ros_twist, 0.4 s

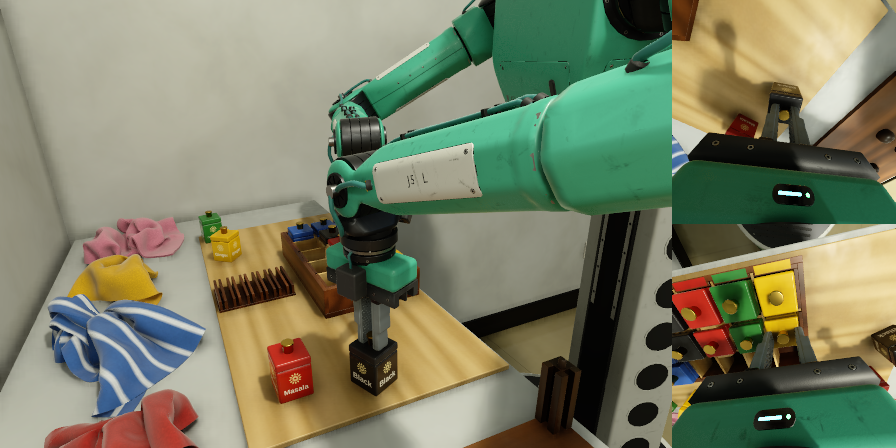R 444 46 853, 0 0 -100, -29 96 0, 32. L 463 271 843, -1 -1 -100, -66 76 0, 15. Base. Camera 527 753 1187, -5 -93 -35, -100 7 -6

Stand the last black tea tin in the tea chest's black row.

right_twist: {linear: {x: 0.001, y: 0.000, z: 0.004}, angular: {x: 0.00, y: 0.00, z: 0.00}}
right_gripper: {position: 0.032}
left_twist: {linear: {x: 0.001, y: -0.002, z: 0.149}, angular: {x: 0.00, y: 0.00, z: 0.00}}
left_gripper: {position: 0.000}
cmd_vel: {linear: {x: 0.000, y: 0.000}, angular: {z: 0.000}}
